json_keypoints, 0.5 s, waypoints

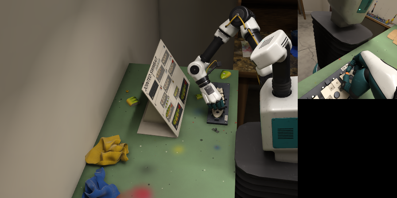R 269 -239 47, -35 -13 -93, -48 88 6, 1, tips 19 34 107, 19 55 109, 6 44 68, -10 41 61, -21 40 55. Base. Camera 254 1165 1226, 20 -75 -63, -98 -21 -5
{"arm": {"points": [310.6, -223.9, 158.2, 273.7, -248.6, 46.2, 263.8, -230.4, 47.4], "thumb": [18.6, 33.8, 106.5], "index": [18.6, 54.9, 108.5], "middle": [6.2, 44.2, 67.9], "ring": [-9.9, 41.0, 60.8], "little": [-21.4, 40.2, 54.7]}, "base": [0.0, 0.0, 0.000]}

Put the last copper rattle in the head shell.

{"arm": {"points": [307.0, -223.3, 148.4, 271.0, -247.2, 36.0, 261.3, -229.8, 37.2], "thumb": [18.6, 34.8, 105.8], "index": [18.7, 51.9, 106.9], "middle": [6.2, 44.2, 67.8], "ring": [-10.1, 41.2, 61.3], "little": [-21.0, 40.2, 54.5]}}
